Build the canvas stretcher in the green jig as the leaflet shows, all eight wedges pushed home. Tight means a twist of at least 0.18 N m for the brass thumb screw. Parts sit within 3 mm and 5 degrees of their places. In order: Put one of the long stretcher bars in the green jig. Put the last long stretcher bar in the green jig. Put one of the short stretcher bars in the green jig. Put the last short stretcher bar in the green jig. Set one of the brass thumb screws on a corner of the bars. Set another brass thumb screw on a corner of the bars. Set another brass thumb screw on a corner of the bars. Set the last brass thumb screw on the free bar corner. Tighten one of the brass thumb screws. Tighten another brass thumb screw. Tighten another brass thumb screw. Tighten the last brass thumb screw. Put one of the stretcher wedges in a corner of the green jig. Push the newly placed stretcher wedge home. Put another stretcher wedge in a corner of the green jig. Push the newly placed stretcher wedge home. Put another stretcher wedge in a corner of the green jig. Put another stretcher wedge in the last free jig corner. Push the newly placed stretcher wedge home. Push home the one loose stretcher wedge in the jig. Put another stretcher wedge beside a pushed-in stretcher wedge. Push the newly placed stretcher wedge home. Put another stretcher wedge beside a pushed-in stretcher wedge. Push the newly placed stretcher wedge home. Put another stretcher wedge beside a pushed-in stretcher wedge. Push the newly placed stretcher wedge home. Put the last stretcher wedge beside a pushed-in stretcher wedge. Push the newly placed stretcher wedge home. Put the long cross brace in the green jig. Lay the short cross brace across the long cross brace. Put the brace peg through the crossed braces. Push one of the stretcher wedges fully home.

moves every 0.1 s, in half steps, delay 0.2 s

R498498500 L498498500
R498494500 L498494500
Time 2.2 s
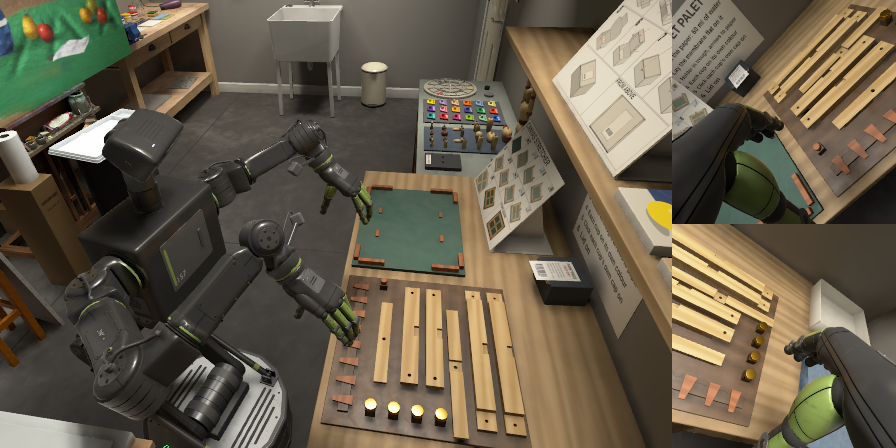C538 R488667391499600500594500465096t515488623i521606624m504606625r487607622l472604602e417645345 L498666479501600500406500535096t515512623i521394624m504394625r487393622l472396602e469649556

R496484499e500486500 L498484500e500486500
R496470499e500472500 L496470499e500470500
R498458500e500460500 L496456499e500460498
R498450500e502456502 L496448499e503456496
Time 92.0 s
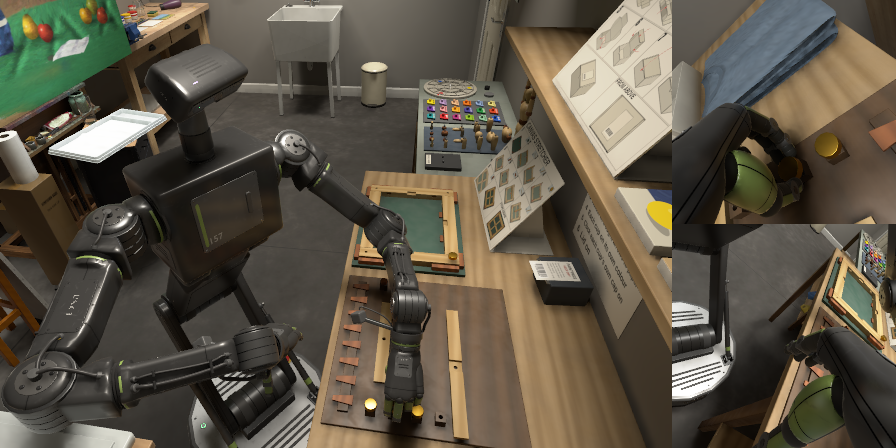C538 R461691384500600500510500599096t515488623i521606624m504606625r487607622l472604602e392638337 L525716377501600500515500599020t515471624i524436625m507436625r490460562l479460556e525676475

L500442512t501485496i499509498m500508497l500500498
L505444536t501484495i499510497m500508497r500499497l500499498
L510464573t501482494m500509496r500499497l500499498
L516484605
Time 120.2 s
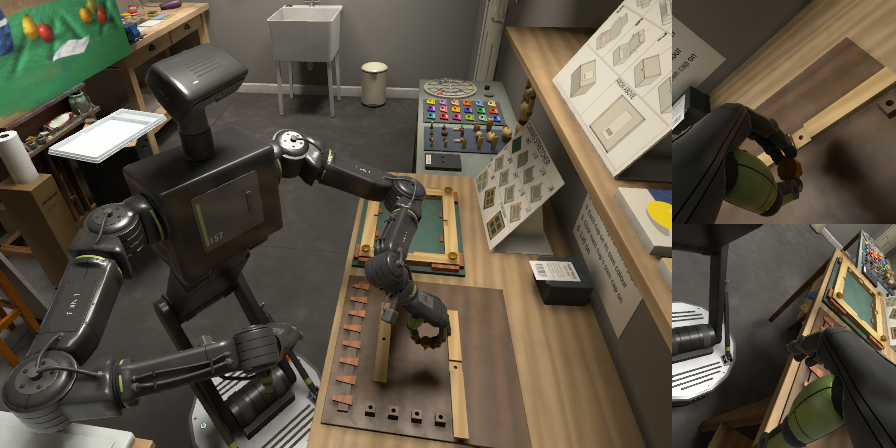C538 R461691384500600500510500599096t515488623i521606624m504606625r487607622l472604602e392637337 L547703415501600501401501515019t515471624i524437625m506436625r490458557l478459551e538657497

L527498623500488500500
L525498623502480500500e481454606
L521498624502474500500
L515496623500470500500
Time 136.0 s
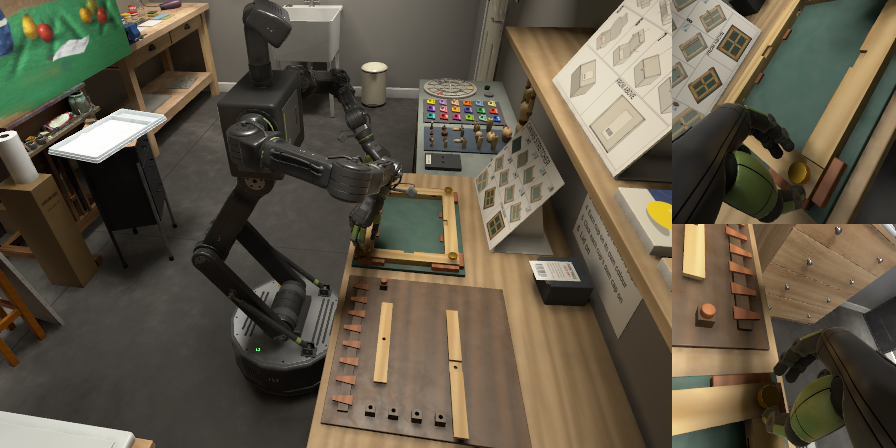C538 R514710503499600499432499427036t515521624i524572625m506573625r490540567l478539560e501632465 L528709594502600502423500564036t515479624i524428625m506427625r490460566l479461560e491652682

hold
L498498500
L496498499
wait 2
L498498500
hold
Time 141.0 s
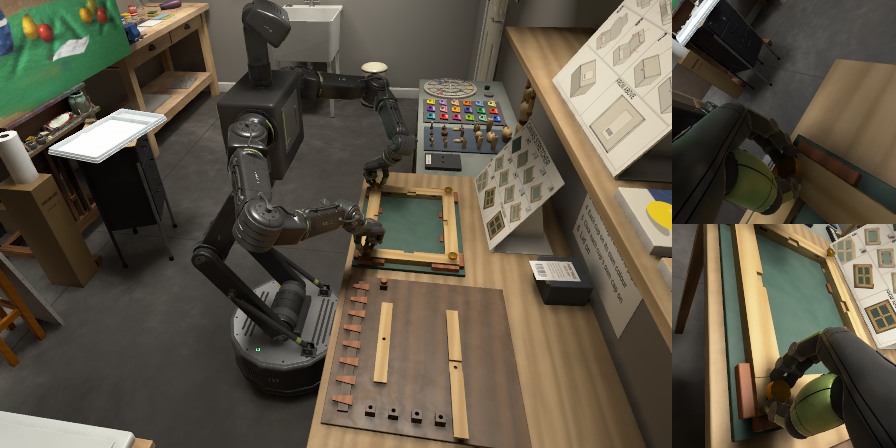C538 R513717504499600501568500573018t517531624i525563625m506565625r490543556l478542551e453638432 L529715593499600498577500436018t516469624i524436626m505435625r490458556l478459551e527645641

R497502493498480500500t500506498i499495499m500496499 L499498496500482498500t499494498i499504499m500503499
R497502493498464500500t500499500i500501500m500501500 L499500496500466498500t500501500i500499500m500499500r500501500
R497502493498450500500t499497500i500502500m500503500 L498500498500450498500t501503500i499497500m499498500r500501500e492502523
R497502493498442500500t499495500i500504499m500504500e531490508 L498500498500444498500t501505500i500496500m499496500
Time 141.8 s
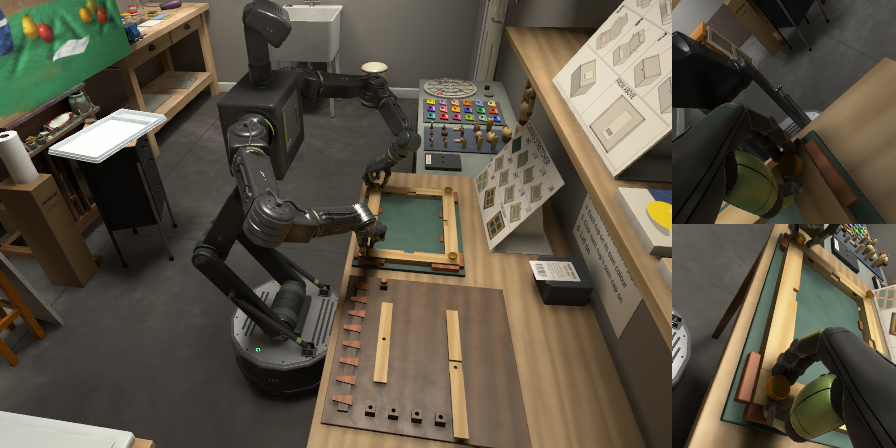C538 R513717502499600500523500597029t517526624i525571625m506570626r490543556l478542551e462637434 L529715593500600499599500484028t516474624i524430626m505430625r490458556l478459551e523647650

R500498502500390500500m501500499 L495498505498392498500t500501500r500502503l501503503e448494582
R499498504500384500500m501499499e591510556 L495498505498386500500t499502501r500501506l500502505
R500496502500382500500 L495498503500384500500r500501504
R502496502500390500500i500501500m500499500e581496565 L494498501500390500500r500500503l500500502
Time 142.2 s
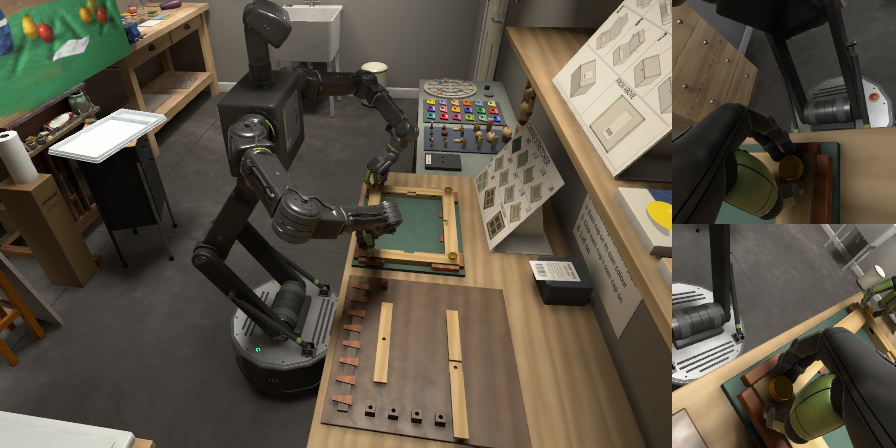C538 R514717502499600500448499585029t517526624i525569625m506571625r490543556l478542551e479639443 L529716593502600500582499557029t516474624i523430626m506431625r490460558l479461553e512646667

R500498502498406500500t499499500r500498503l500499501 L494498501498406500500i501501499r500500502l500499503
R500498500498416500500r500498506l501498505 L494498499498416498500m501499500r500500502
R500500500498422500500i499501500r500499505l500498504 L494498497500422498500r500500502l500499503
R500500500500426500500t499499500r500500503l500500504e537492542 L493498497500426500500r500500502
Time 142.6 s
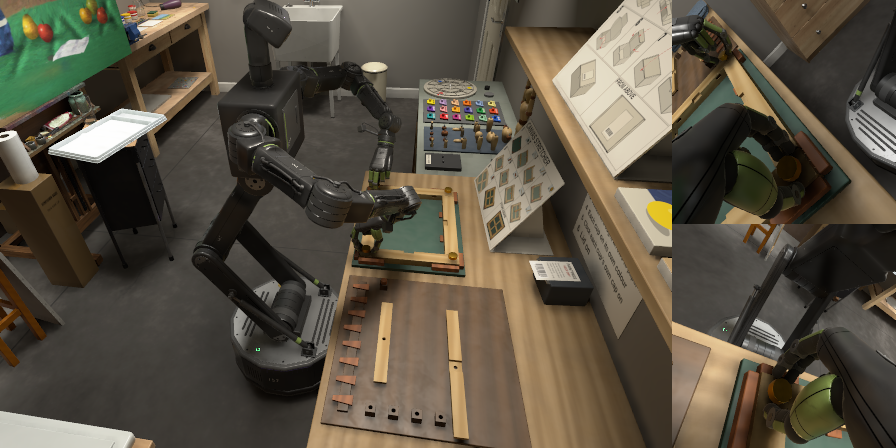C538 R514717503499600500403499525030t516525624i524569625m507570625r490541558l478541552e493639455 L528716594502600501520499598030t515476625i524430625m506431625r490460563l478461557e500643679

R498498500500428500500r500500502l500499504 L493498497498428500500r500500502l501500501e466518516
R498498500500428500500r500500502l501499504 L495498495498428500500r500500502e463544511
R496500501498426500500r500500502 L497500495500424500500l501501500e467560504
R498498502498422500500r500500502 L499498496500420500500e475566493
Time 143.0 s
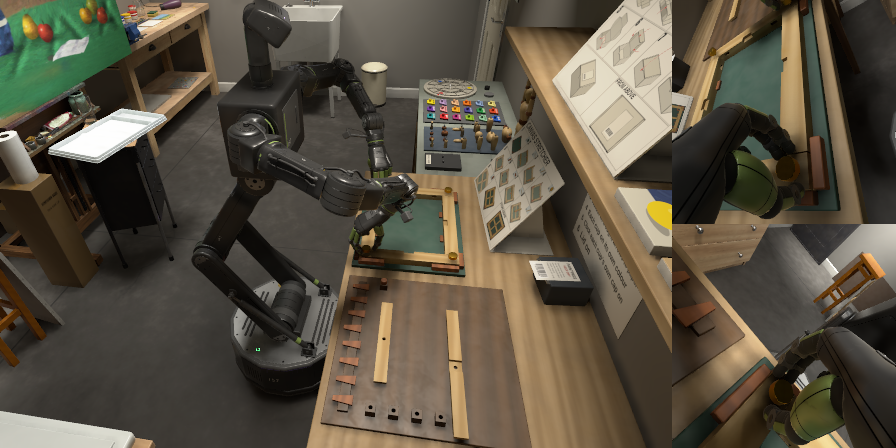C538 R514717503499600500405499469031t515524624i524570625m507570625r490541562l478539558e499637462 L527716594502600501465499594031t515476625i524431625m507430625r490460565l479460559e492647683

R498498502500436500500r500500502 L500496498500434498500l500501500
R498498500500468500500r500500502 L500496498500464498500
L500498498
hold
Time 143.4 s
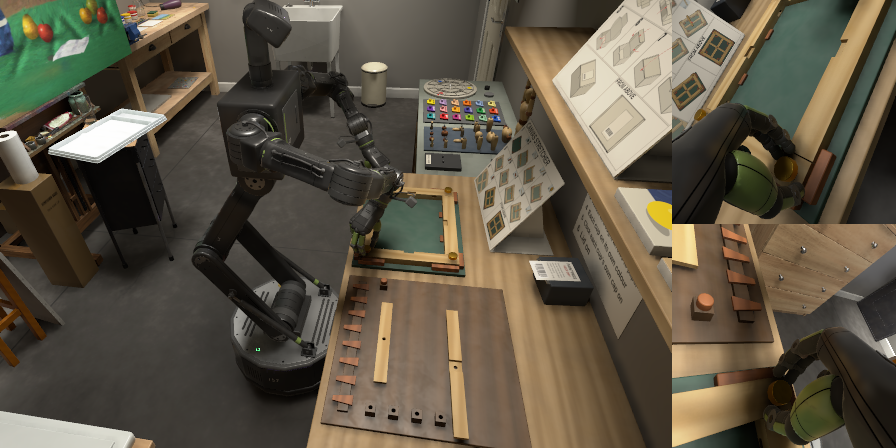C538 R514717503499600499431499427031t515524624i524570625m507570625r490541565l479539559e502635466 L527715594501600502424500565031t515476625i524431625m507430625r490460566l479461559e489657682

R498500500
hold
hold
hold
hold
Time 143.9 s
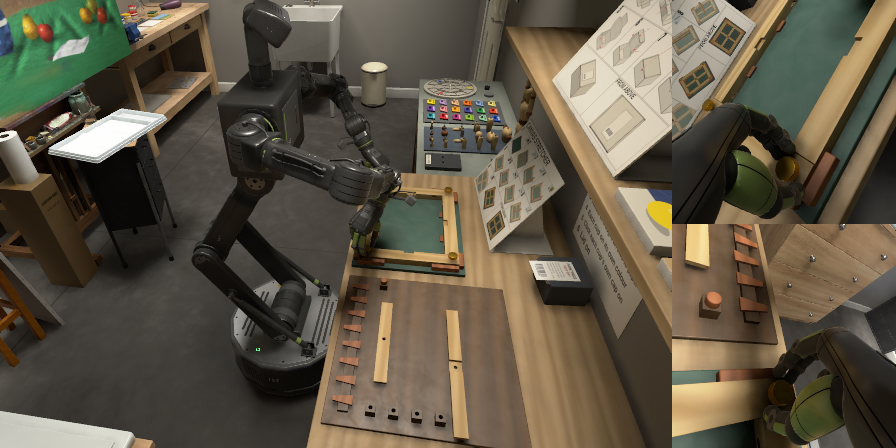C538 R514717503499600499432498427031t515524624i524570625m507570625r490541566l479539559e502635466 L527715594502600502423500564031t515476625i524431625m507430625r490460566l479461559e489657682

R498500500500506500500t500503500i500495500m500496500 L498498500500506500500t500494500i500504501m500505500
R498500500500512500500 L498498500500512500500
R496498499500514500500t500503501i500495500m500496500 L500498500500514500500t500494500i500505500m500505500
R496498499502514500500t500502501i500496500m499500500 L498498500500514500500t500498499i499502499m500501499
R498498498502514498500t500503500m500501500 L498498500500514500500t501493498i499503499m499504499r500500498l500500499
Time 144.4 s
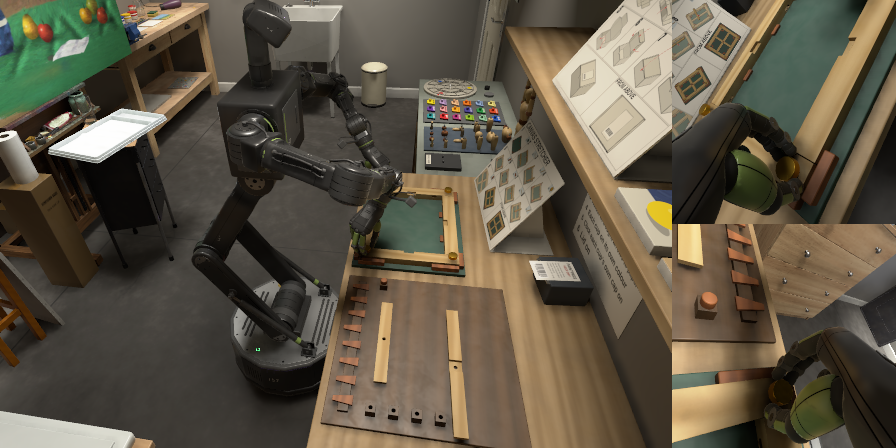C538 R514717503499600498427498432024t515527624i524565625m507567625r490541566l479539559e502635466 L528715594502600502428500569022t515471625i524435626m507432626r490460566l479461559e489656682

R498498498500514498500t500501500i500499500m500499500 L498498500500514500500t501487496i499505498m499506497r500500497l501500497
R498498500500512500500t500506498i499497499m500496499r500500499l500500499 L498498500500514500500t501487496i499506498m500507497
R498498500500516500500t501509497i499495498m500494498r500500497l500500497 L498498500500518500500t500487496i499507498m500507497r500500497l501499497
R498498500500538500500t501510497l501500497 L498498502500538500500m500507498r500500497l501500497
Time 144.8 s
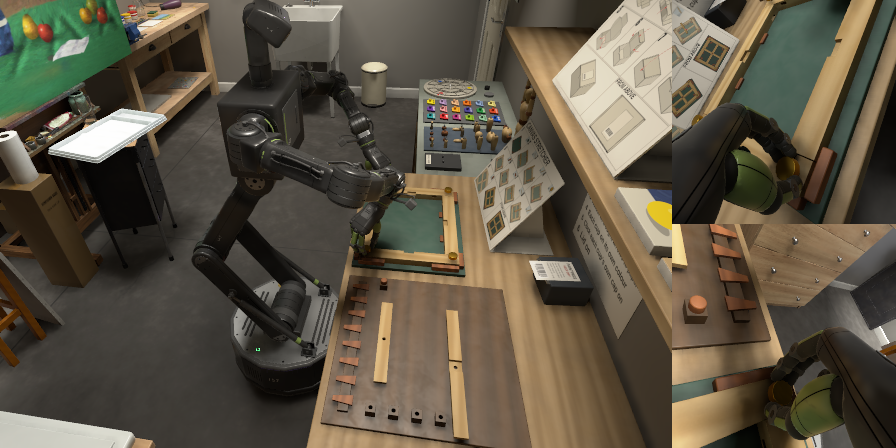C538 R514717503499600499420499440022t515529624i524564626m506567625r490541566l479539559e501636465 L528716594501600502436500576019t516469624i523437625m506433625r490460564l479461557e489654683

R498498498500560500500t501511497i499494498m500494498r500500497 L498498502500560500500r500500497l500500498
R498498498500570500500t502513497i499493498m499493498r500500497l501501497e482506476 L498498500500570500500r500500497l500500498
R498498498500572500500 L500498500500572500500
R498498498500574500500r500500497l500500498 L500498500500574500500t499485495m500508497r500499497l500499498
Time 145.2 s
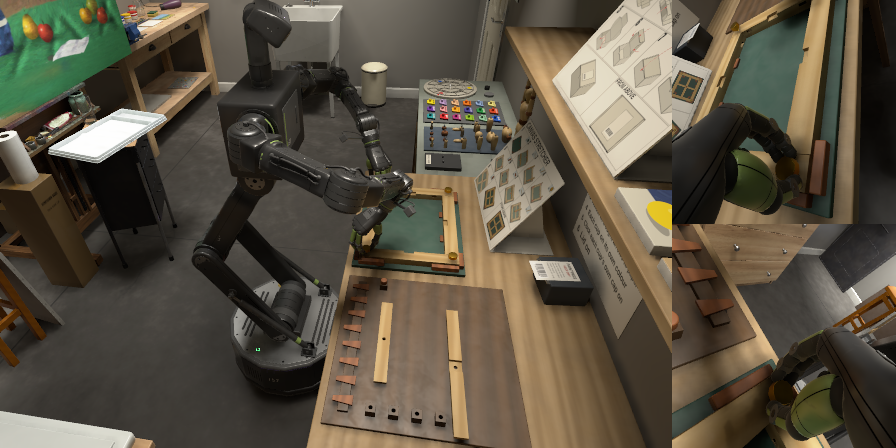C538 R514717503499600499403499474020t514530624i524563625m506566625r490540562l479539556e498638461 L527716594501600502469499595018t516469624i523437625m506434625r491460560l479461554e491650683

R496498497500576498500i499493498r500500497l500500498 L500498500500578500500t499483494i499507498m500509497
R497498495500588498500e453502450 L502498500500590500500t499481494i499508498m500510497
R497500495500602498500t502513496i499492498m500492497r499501498l500501498 L502498498500604500500r499499499l500499499
R497500495500610500500t502515495i499491497m500491496e430498440 L503498496500612500500e570518432
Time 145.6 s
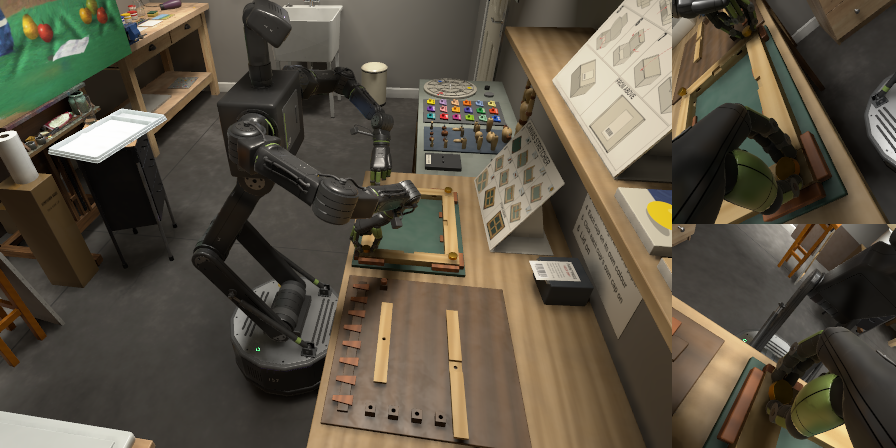C538 R514717503499600499406499533019t515531624i524563625m506566625r491540558l479540553e490639452 L528716594502600501528499596018t516468624i523437625m506434625r491459557l479460552e499651678

R497500495500612498500t503517494i498490497m500490496r500501498l500501499 L503498496500614500500r499499499l500499499
R499500496500612498500t503518494m500489496r500501499l500501499 L501498494500614500500
R497500495500610498500i498490497r500501499e416488451 L501498494500612500500e563498416
R499500496500600498500r500501499 L501498494502602498500t498481493r500498499
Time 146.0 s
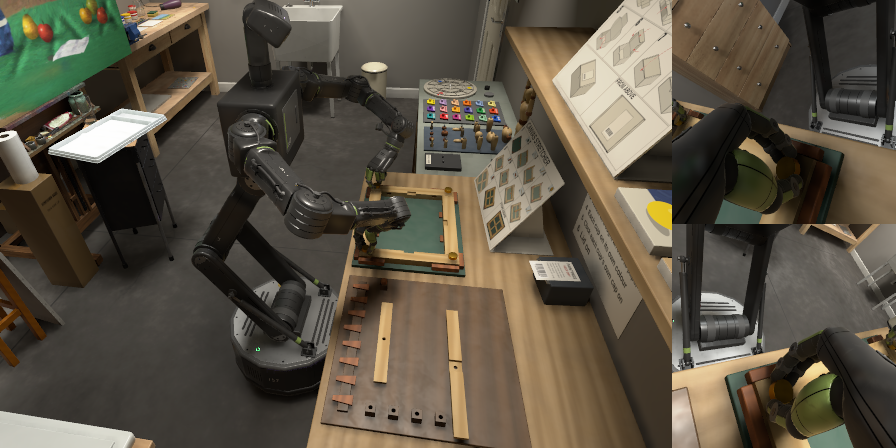C538 R513717503498600499461500592018t515531624i524563625m506566625r490541557l479541551e474639440 L529716594501600498590500544018t516469624i524437625m506434625r490458557l478459551e513655663

R499500496500590498500e442476473 L501498494502592498500e542494433
R499500496498580498500 L500498492502582500500
R499500496498568498500 L500498492500570500500e528486450
R499500496498560498500e469498490 L497498493500562498500t496482493e526470460
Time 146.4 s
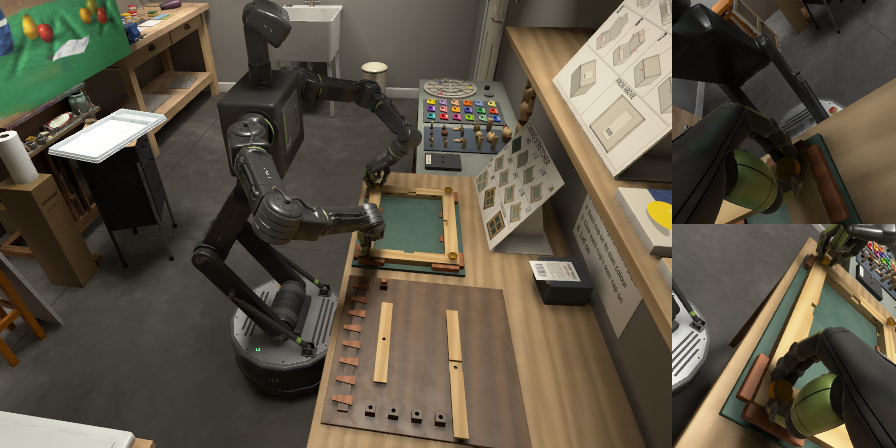C538 R513717503498600500529500596018t516532624i524564625m506566625r490542556l478541551e461635433 L529716594500600498597500477018t517468624i524437625m506434625r490457556l478459551e522653649

R497500495498556498500e465518491 L497498493500558498500e526462462
R497500495498548498500t500516494i498488496r499501500l500501500 L497498493502550498500e521468467
R499500496498528498500 L497498493500530498500
hold
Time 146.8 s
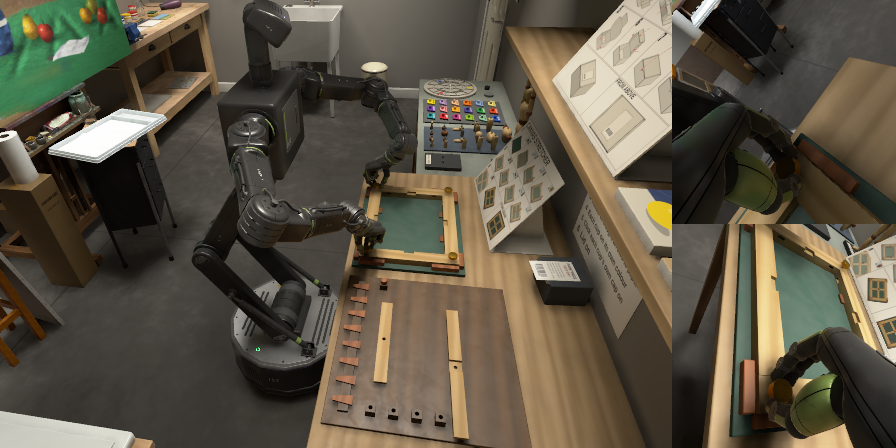C538 R513717504499600501565500576018t516532624i524564625m506566625r490542556l478542551e454637432 L529716593499600499580500440018t516468624i524437625m506434625r490457556l478459551e527646642

hold
R499500494498492500500t500515495i498490497m500490496 L495498495500492500500t497484495m500510496
R499500494498482500500t500507499i499496499m500496499 L495498495500482500500t499493498i499504499m500504498
R499500494498464500500t500499500i500501500m500501500 L497498495500466498500t500501500i500499500m500499500
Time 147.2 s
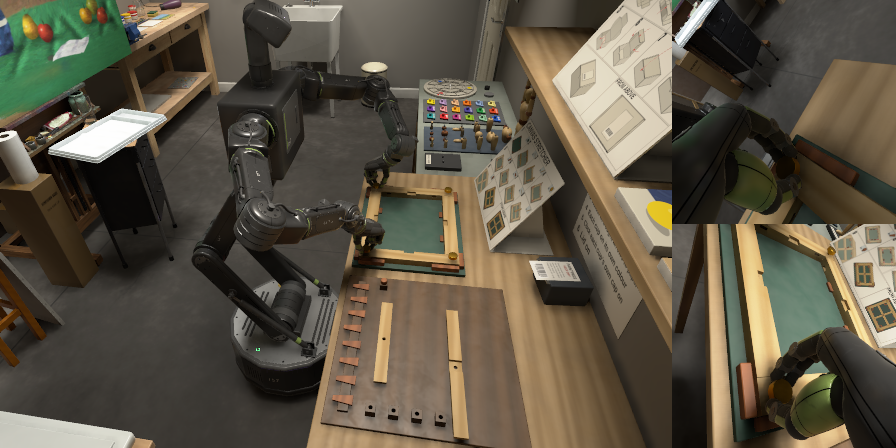C538 R513717504499600501567500574018t516531623i525563625m506566625r489543556l478542551e454637432 L529716593499600499578500438018t515468624i524437625m506433626r490457556l478459551e527646641

R499500494498450500500t499498500i500502500m500503500 L497498495500452498500t501502500i500497500m500498500
R499500496498444500500t499496500i500504500m500504500 L496498497500446498500t500504500i500496500m500496500
R498500498498440500500e535498511 L496500499500442498500t500504500
R498500500498426500500 L498500502500430500500m500498500
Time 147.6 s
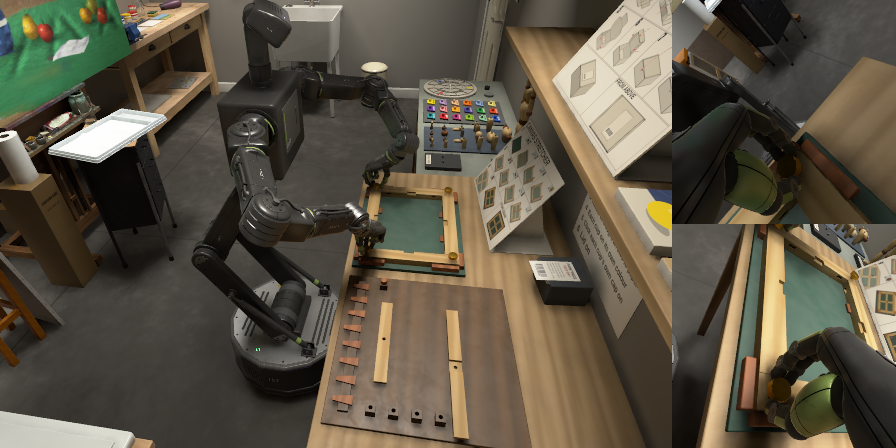C538 R513717503499600501541500591025t516529624i525568626m506569625r489543556l478542551e458635433 L529715593500600499594500465024t516470624i524433625m506430626r490457556l478459551e525647646

R500498502500412500500 L497500506498414500500i499500500m500501500e470500559
R499498504502400500500i499497499 L497500507500400500500
R499496504500390500500e585510545 L495498505500392500500t500501500i500499500r500501501l500501501
R500498502500384500500i500499500 L493498503500386500500t500502500r500501502l501502503
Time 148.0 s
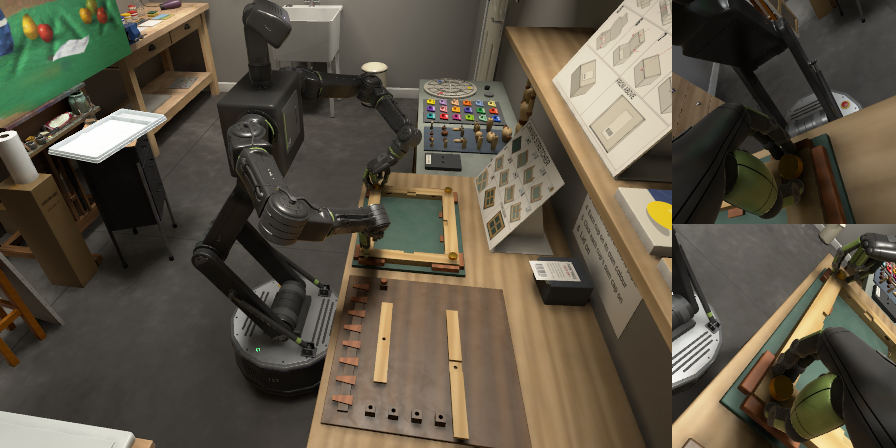C538 R513717502499600500479500598028t516527624i525569625m506571625r489543556l478542551e469637437 L529716593501600499597499526028t515473624i523432625m506429626r490457556l478459551e519648658

R502496502500382500500t500499500i500501500m500498500r500499502l500499501e591502565 L493498503498384498500r500502506l501502505e431486582
R500498502500388500500t500498500i500502500r500500503l501498504 L493498503498390498500t500502501r500501504
R500498502498402500500m500499500r500499504l500499503 L494496501498402500500
R500500500498412500500t499498500i499501500l501498505e551496551 L494498499500412500500r500500502l500500502
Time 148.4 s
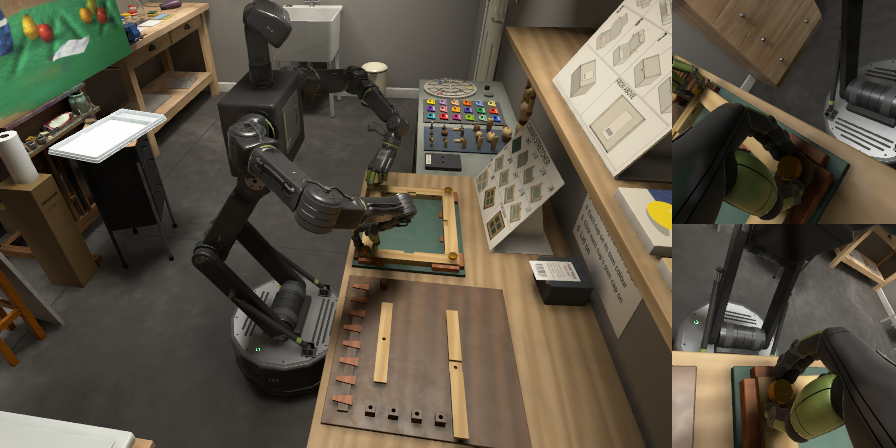C538 R514717503499600501413499549028t516526624i525569625m506570625r490542558l478541552e487638449 L528716594502600500544499590030t515475624i524431625m506430626r490459561l479461555e505645675

R500500500498420500500r501497504l500500503 L494498499500420500500
R500498500498426500500r500498504l500500503 L493498497500426500500r500500502l500500502
R498498500500428500500r500499505l500500502e530490536 L493498495500428500500r500500502l500500502e466520518
R498500500500428500500r500500502 L495498495500428500500r500500502e463544511
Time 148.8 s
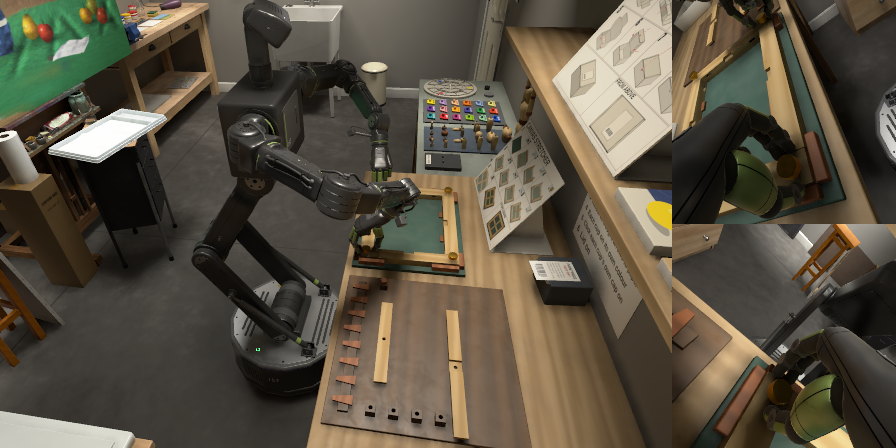C538 R514717503499600499401499489030t515524624i524570625m506570625r490540563l478540557e497638459 L528716594502600502484499599031t515476625i524431625m506430626r490459563l478461557e496644682

R498500502500424498500r500500502 L496498497500424500500r500500502l501500502e465556503
R498498502500422498500l501500501 L498498498500420498500e473564493
R498498500498436500500 L501496496498432498500r500501501
R498498500498468500500 L500498498498464498500
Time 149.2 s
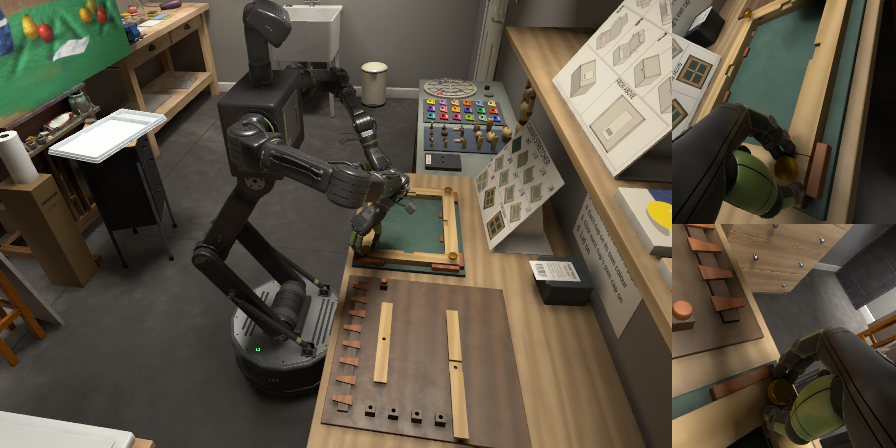C538 R514717503500600500422499437031t515524624i524570625m506570625r490540566l478540558e501635465 L527716594501600502434499575031t515476625i524431625m506429626r490459565l479461560e489655683

R498498500500492500500l500499501 L500498498
hold
L498498498502500500500
hold
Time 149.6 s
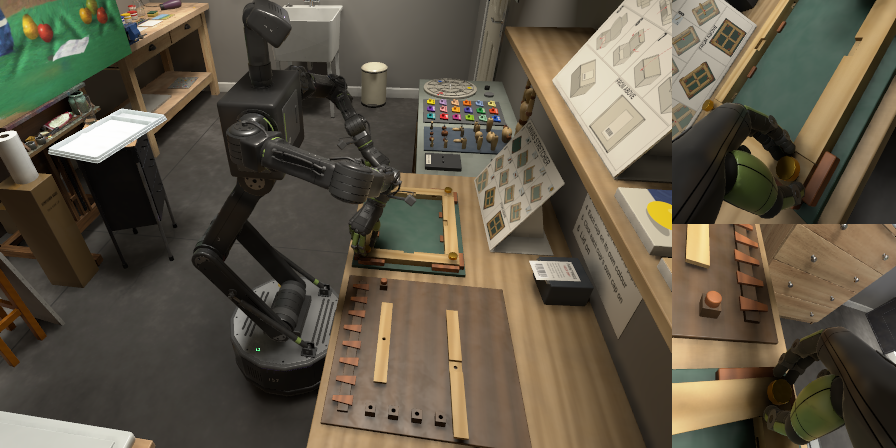C538 R514717503499600499432499426031t515524624i524570625m506570625r490540566l478539560e502634466 L528715593502600501423501564031t515476625i524431625m506430626r490460566l479461560e488658682

hold
R498498498500506500500t500504501i500496501m500495500 L498498500500506500500t500494500i500505500m500506500
R498498498500512500500 L498498502500512500500
R498498498500514500500t500504500i500495500m500495500 L498498502500514500500t500494500i500505500m500506500
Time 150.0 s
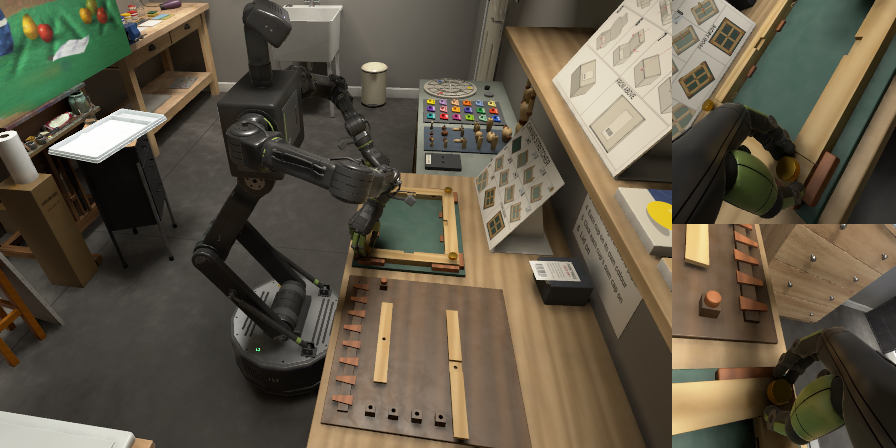C538 R514717503499600499431499428029t515525624i524569625m506569625r490540566l478539560e502634466 L527715593501600502424500565029t515475625i524432625m506431626r490460566l479461560e488658682

R498498500500514500500t500503500m500499500 L498498500500514500500t500498499i500501500m500502499
R498498500500514498500t501506499i500496499m500497499r500501499l501500499 L498500500500514500500t500492497i499503498m500505497r500500499l500500498
R498498500500514498500t501511497i499494498m500494497r500500497l501500497 L498500502500514500500t501484495i499507498m500509496r500500497l500500497
R498500500500514500500t502514496i499493498m499492497 L498498500500514500500t501480493i498509497m499511496
